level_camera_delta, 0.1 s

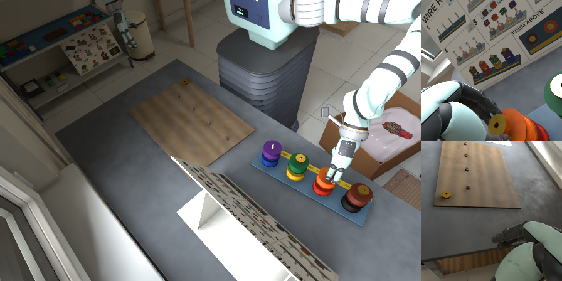R -362 599 1019, 30 89 33, 2 34 -94, 81, tips 13 -10 103, 18 89 104, 3 90 105. L 286 651 364, 1 100 0, 38 0 93, 20, tips 13 -23 104, 20 -56 105, 5 -55 105. Base. Camera 1500, -6 80 60, 100 7 0

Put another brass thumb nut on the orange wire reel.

R500500500t500500500i500500500m500500500 L501501499499519501485t500497500i500502500m500501500 B500500500
